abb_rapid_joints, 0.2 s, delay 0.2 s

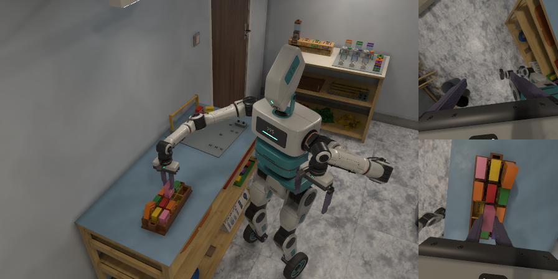R joints 80 27 -69 53 -107 97 -5, 615 -263 143, 0 0 -100, 47 -88 0, 29. L joints 156 75 -122 108 -64 115 -146, 330 400 377, 0 0 -100, 0 -100 0, 128. Torso joints 389. Base. Camera 1267 933 1481, -49 -62 -61, -78 63 -2
T_ROB_R: MoveAbsJ [79.9,26.7,-69.3,52.7,-106.9,96.8,-5.0], vmax, fine, tool0;
T_ROB_R: g_MoveTo 29.1;
T_ROB_L: MoveAbsJ [156.1,74.8,-122.2,108.1,-64.2,115.4,-145.5], vmax, fine, tool0;
T_ROB_L: g_MoveTo 128.0;
Set_torso [389.4];
Set_base [0.0,0.0,0.0];

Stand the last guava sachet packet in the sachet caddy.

T_ROB_R: MoveAbsJ [75.8,26.4,-70.4,51.8,-108.1,91.9,-5.4], vmax, fine, tool0;
T_ROB_R: g_MoveTo 26.8;
